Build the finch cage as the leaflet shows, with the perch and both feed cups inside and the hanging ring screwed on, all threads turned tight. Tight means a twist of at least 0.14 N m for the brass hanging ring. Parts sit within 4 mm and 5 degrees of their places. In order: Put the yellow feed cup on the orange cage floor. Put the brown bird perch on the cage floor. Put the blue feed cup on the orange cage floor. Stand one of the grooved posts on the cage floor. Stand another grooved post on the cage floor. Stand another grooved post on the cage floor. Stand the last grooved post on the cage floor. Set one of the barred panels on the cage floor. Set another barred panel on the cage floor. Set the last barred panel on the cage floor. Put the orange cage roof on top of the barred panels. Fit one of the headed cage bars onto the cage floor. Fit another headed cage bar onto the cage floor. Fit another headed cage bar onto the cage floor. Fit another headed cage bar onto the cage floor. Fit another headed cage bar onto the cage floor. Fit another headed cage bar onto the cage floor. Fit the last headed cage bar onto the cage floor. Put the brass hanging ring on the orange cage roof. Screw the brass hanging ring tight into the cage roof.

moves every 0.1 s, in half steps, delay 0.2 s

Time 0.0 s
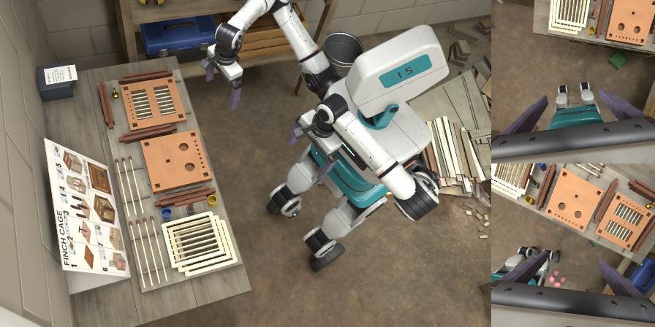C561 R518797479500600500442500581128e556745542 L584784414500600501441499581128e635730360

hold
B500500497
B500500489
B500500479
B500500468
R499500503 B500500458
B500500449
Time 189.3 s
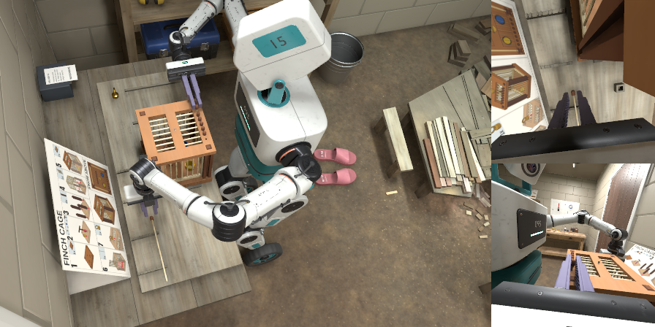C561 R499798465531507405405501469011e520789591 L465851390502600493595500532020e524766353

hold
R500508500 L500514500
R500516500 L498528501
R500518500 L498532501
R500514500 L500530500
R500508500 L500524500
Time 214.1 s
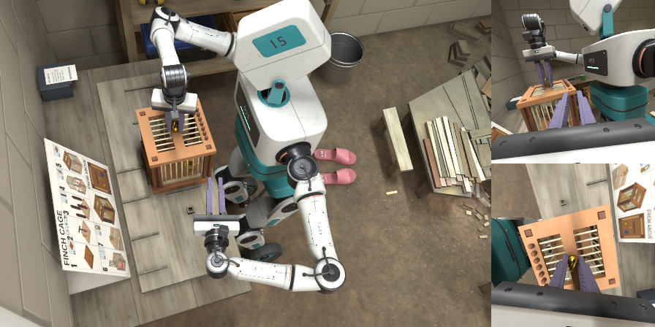C561 R482805445500600500400500507024e469760516 L516798399494507600600501506020e594788326

R500500500500582500500
R500500500500602500500
R500500500500606500500e512474509
R500500500500608500500
R502500499500608500500
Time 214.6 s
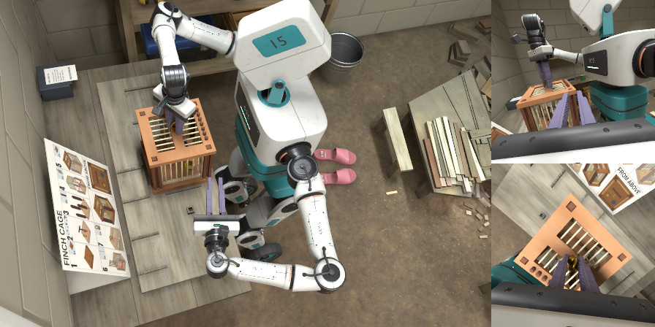C561 R482805445500600500427500568024e470756517 L516798399494507600600501506020e594788326

R500500500500608500500e514470508
R500500500500608500500
R500500500500608500500
R500500500500608500500e518470508
R500500500500608500500
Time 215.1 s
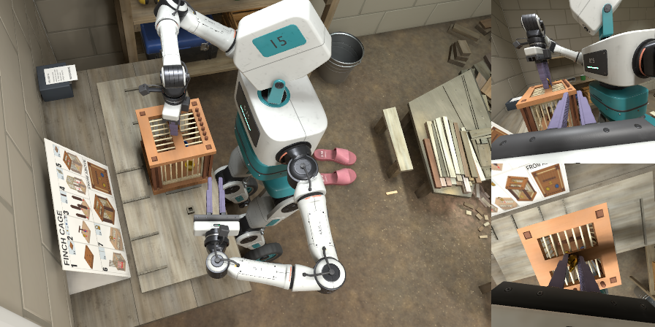C561 R482805445500600500520500598024e474748519 L516798399494507600600501506020e594788326

R502500499500608500500
R500500500500608500500e523470503
R500500500500608500500
R500500500500608500500
R500500500500608500500e527466498
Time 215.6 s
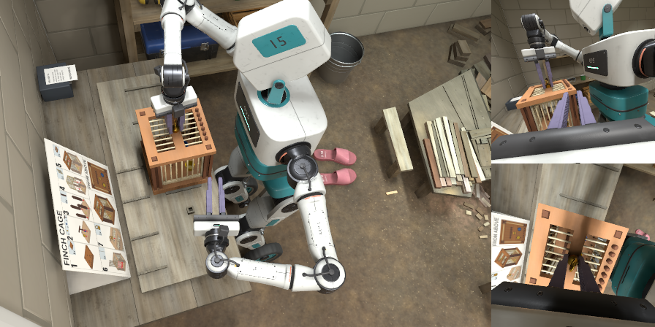C561 R482805445501600500594500533024e479740520 L516798399494507600600501506020e594788326

R500500500500608500500
R500500500500608500500
R500498500500608500500e534466494
R500498500500608500500
R500498500500610500500
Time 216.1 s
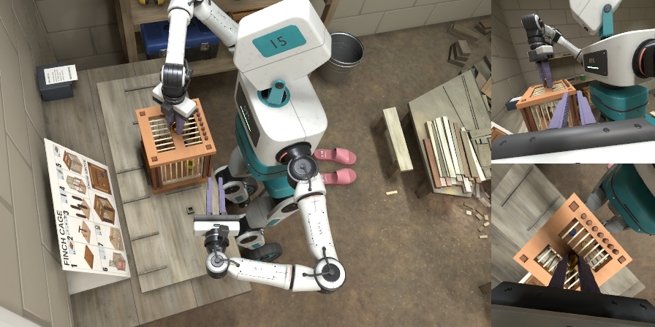C561 R483805445500600500577499436024e486732521 L516798399494507600600501506020e594788326

R500498500500608500500
R500498500500608500500
R500498500500608500500e526480489
R500498500500608500500e509494495
R498498501500608500500e502500499
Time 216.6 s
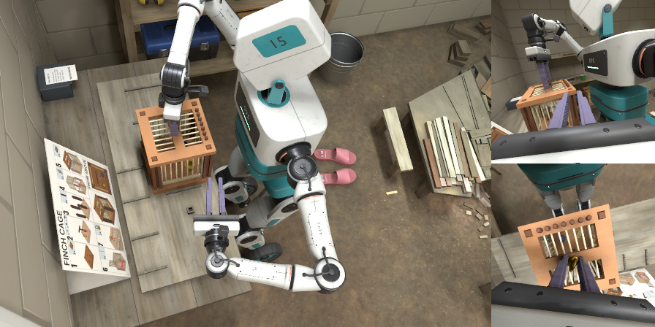C561 R483805445500600500484500401024e496723518 L516798399494507600600501506020e594788326

R498498501500608500500e503498498
R500498500500608500500e509492495
R500498500500592500500
R500500500500564500500
R500500500500536500500
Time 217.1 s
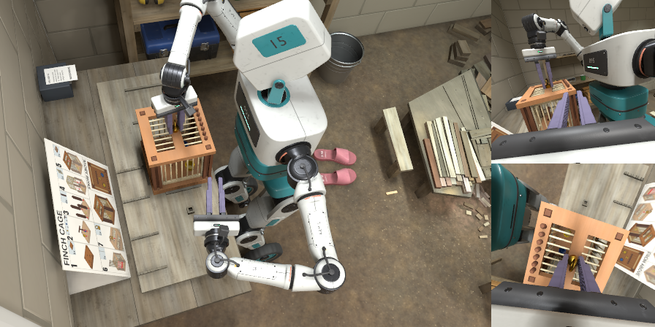C561 R482805445500600500408500462024e498721517 L516798399494507600600501506020e594788326

hold
hold
R500500500500500500520
hold
hold
hold
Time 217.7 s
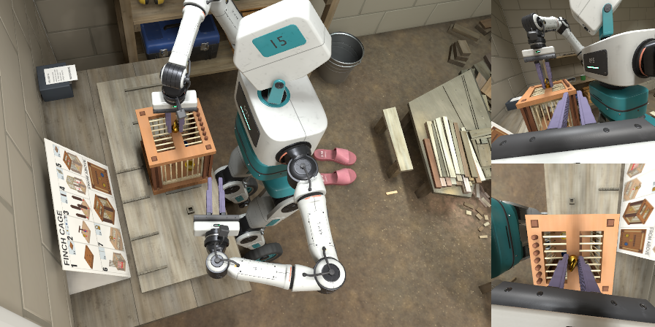C561 R483805445500600500401500484024e502719516 L516798399494507600600501506020e594788326

R500500500500498500500
R500500500500484500500
R500500500500466500500
R500500500500436500500
R500500500500410500500
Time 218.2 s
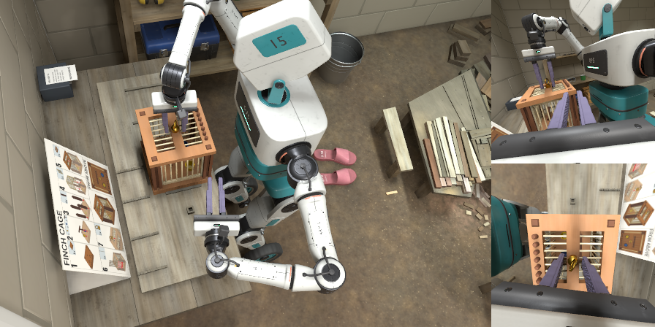C561 R483805445500600500402500479044e501720516 L516798399494507600600501506020e594788326

R500500500500400500500
R500500500500398500500
R500500500500398500500
R500500500500398500500
R500500500500398500500e474528503
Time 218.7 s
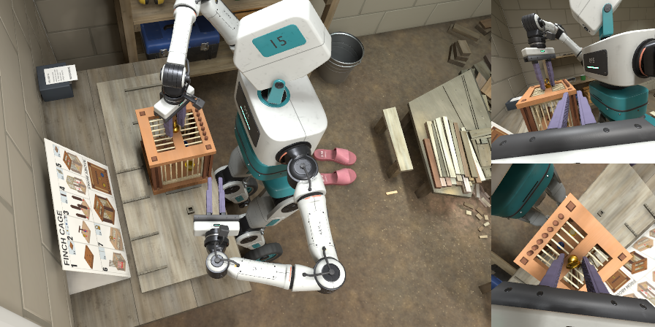C561 R482805445500600499448500415044e491727520 L516798399494507600600501506020e594788326

R500500500500398500500
R502500499500398500500
R500502500500398500500
R500502500500398500500
R500500500500398500500e480524498
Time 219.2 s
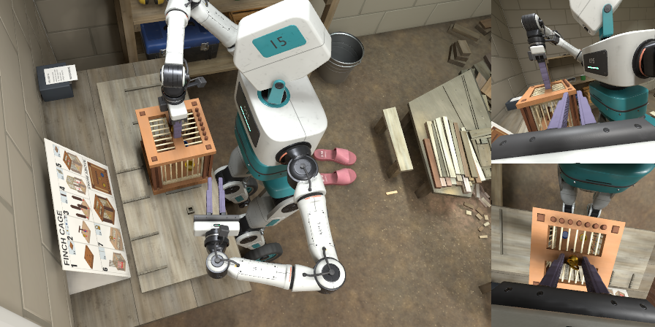C561 R483805445500600500541500409044e483735521 L516798399494507600600501506020e594788326

R500500500500398500500
R500500500500400500500
R500502500500398500500
R500500500500398500500e485524497
R503500501500398500500
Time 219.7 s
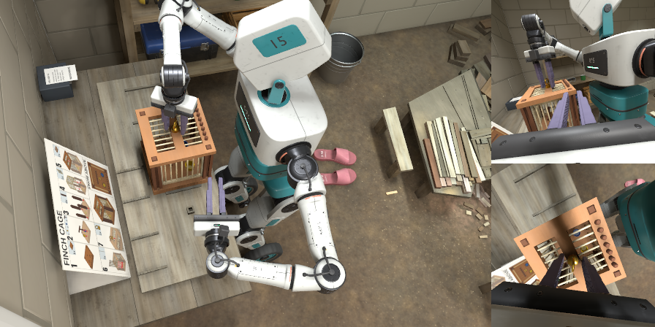C561 R482805445500600500598500483044e477743520 L516798399494507600600501506020e594788326

R503500501500398500500
R500500500500398500500
R497500499500398500500e489522493
R500500500500398500500
R500502500500398500500
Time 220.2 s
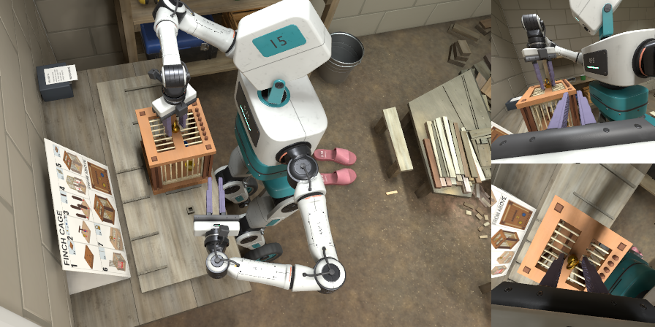C561 R483805445500600500569500572044e472751519 L516798399494507600600501506020e594788326

R500502500500398500500e498506497
R500500500500398500500e502496499
R502498499500398500500e502496499
R500500500500398500500e502498499
R500500500500398500500e499504498
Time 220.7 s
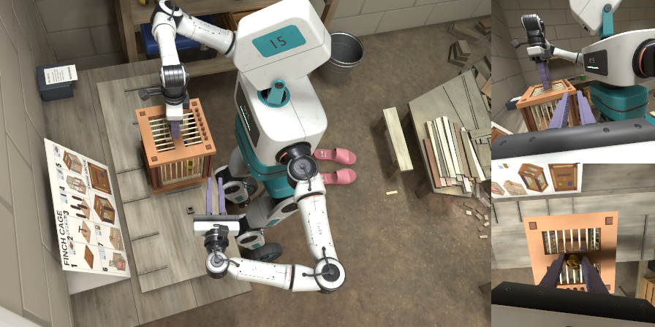C561 R482805445500600500479500598044e471755518 L516798399494507600600501506020e594788326

R500500500500398500500e500498500
R500500500500398500500
R500500500500402500500
R500500500500426500500e495514496
R500498500498452501500
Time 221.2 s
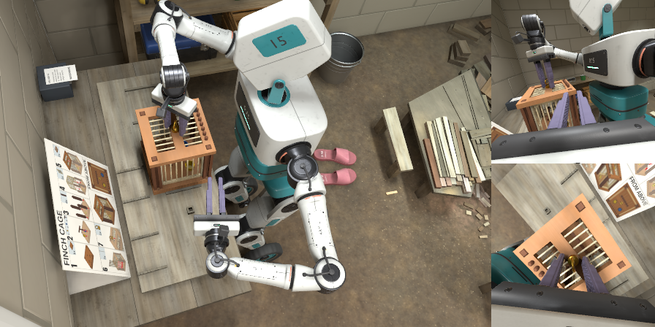C561 R483805445500600500407500538044e470755517 L516798399494507600600501506020e594788326

R500498500498476501500
hold
R498500501
hold
R500500500501502502460
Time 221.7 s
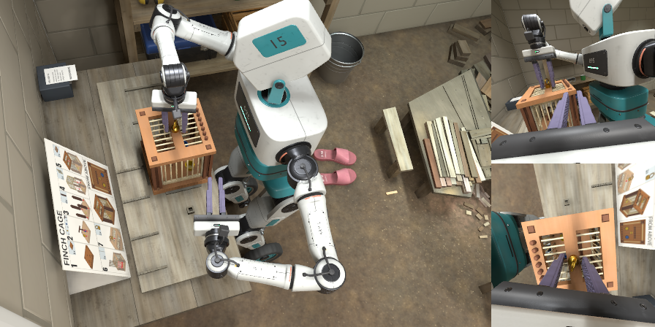C561 R482804445500600499400500498044e470758517 L516798399494507600600501506020e594788326

R500500500501500502460
R500500500500500500460
hold
R500500500500500500468
hold
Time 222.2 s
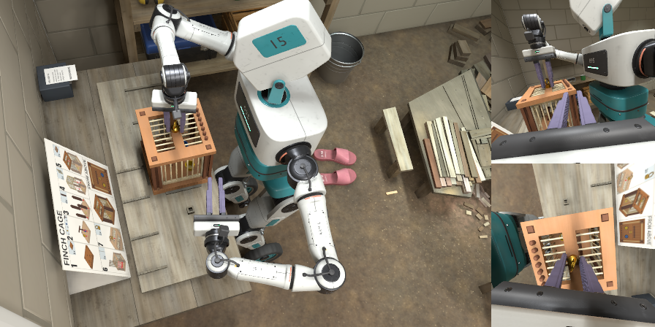C561 R482804445500600500400500498025e470758517 L516798399494507600600501506020e594788326

R500500500500502500500
R500500500500516500500
R500500500500534500500
R500500500500566500500
R500500500500594500500e510476506
R500500500500606500500
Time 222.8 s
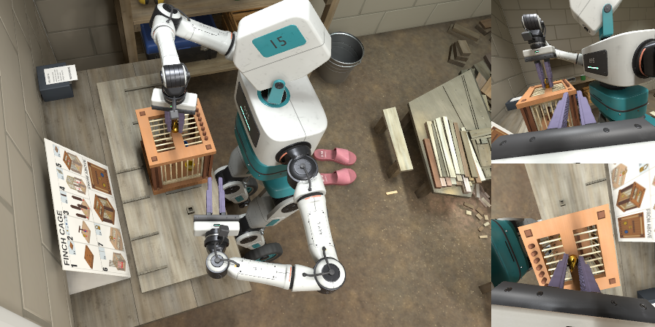C561 R482804445500600500401500511025e470757517 L516798399494507600600501506020e594788326

R500500500500608500500e514472508
R500500500499608498500
R500500500499608498500e514472508
R500500500500608500500
R500500500500608500500
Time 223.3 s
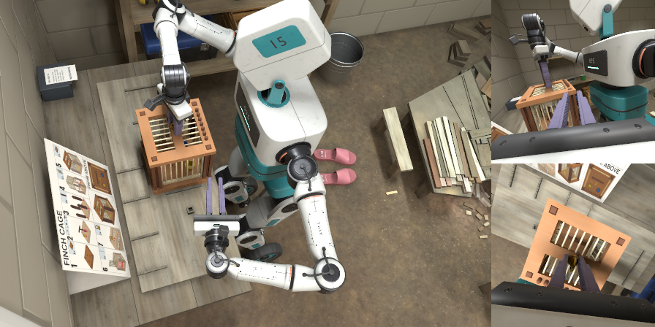C561 R482804445500600500453500588025e473750519 L516798399494507600600501506020e594788326

R500500500500608500500e520470507
R500500500500608500500
R500500500500608500500
R500500500500608500500e523468503
R500500500500610500500
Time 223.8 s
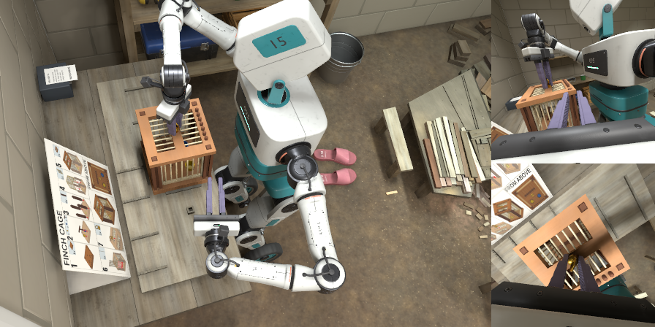C561 R482805445500600500551500586025e478742520 L516798399494507600600501506020e594788326

R500500500500610500500
R500500500500608500500e528468500
R500500500500608500500
R500500500500608500500
R500500500500608500500e534466494
